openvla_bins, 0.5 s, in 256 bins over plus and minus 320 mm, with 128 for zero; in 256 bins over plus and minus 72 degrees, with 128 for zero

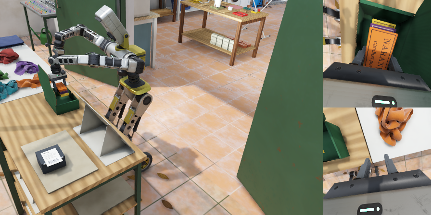R -815 -348 2153, -26 88 39, -60 -47 65, 40. L -707 -128 1945, 9 92 37, -81 28 -51, 56. Base. Camera 1114, 6 -84 -55

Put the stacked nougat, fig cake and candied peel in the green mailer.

128 128 128 128 128 128 93 127 149 142 128 128 128 106 128 128 128
